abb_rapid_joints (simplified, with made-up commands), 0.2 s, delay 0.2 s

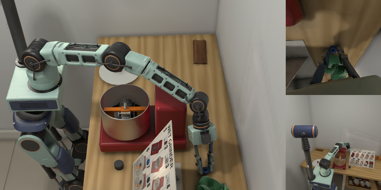R joints 19 72 -9 43 -14 52 -118, 692 -369 28, 10 -39 -91, 97 25 0, 29. Torso joints 407. Base. Camera 476 -1382 1453, -1 71 -71, 100 -1 -3
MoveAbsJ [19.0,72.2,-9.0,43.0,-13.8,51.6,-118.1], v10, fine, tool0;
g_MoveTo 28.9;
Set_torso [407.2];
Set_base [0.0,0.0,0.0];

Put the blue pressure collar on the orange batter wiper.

MoveAbsJ [18.9,70.4,-8.9,43.6,-13.8,52.8,-118.3], v40, fine, tool0;
g_MoveTo 0.3;
Set_base [0.0,0.1,0.0];
